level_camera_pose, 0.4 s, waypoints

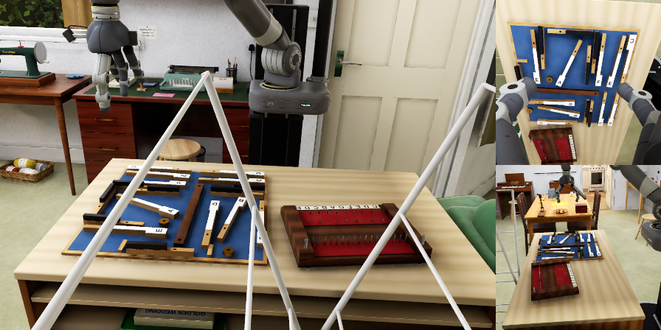R -316 263 962, 0 100 1, 4 -1 100, 111, tips 0 -70 176, 30 125 157, 0 65 178, -30 125 157. Base. Camera 570, 1 42 91, 100 -3 0
R421566490500600501504499600111t500500500i500500500m500500500r500500500 B500500500

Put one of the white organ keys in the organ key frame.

R425573499500600501506499600082t500511500m500480498
